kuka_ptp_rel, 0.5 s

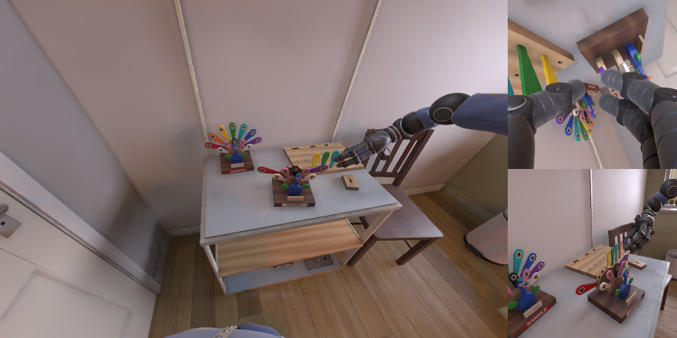R joints 116 60 -125 102 -37 52 -7, 732 -256 907, -13 79 -60, -90 16 41, 15, tips 0 -19 176, 15 18 178, -15 18 178. Torso joints 512. Base. Camera 139 6 1336, 74 12 -66, 15 -99 -1

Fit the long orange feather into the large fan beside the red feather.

PTP_REL {A1 3.15, A2 -4.79, A3 3.86, A4 0.02, A5 -16.63, A6 -10.73, A7 28.47}
GRIP(15.4)
